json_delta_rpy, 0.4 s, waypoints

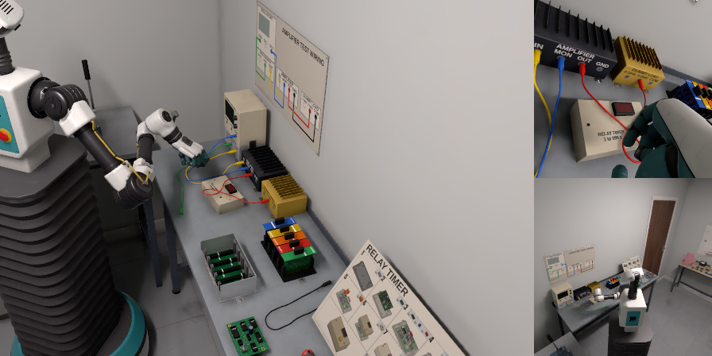R 302 -457 125, 3 -3 -100, 13 -99 4, 12, tips 17 28 106, 17 66 108, 7 44 74, -10 41 66, -21 39 59. Base. Camera -1124 -1164 1207, 78 23 -58, 31 -95 3

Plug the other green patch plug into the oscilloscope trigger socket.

{"arm": {"position": {"x": -124.3, "y": 1.1, "z": -71.9}, "rotation": {"roll": -4.9, "pitch": 24.7, "yaw": 10.9}, "thumb": {"thumb_x": -0.2, "thumb_y": 0.0, "thumb_z": 0.1}, "index": {"index_x": -0.1, "index_y": -0.1, "index_z": -0.1}, "middle": {"middle_x": 0.0, "middle_y": 0.4, "middle_z": -0.2}, "ring": {"ring_x": -0.1, "ring_y": 0.0, "ring_z": 0.1}, "little": {"little_x": 0.4, "little_y": 0.0, "little_z": 0.2}}, "base": {"forward": 0.0, "left": -0.1, "turn_left": 0.0}}
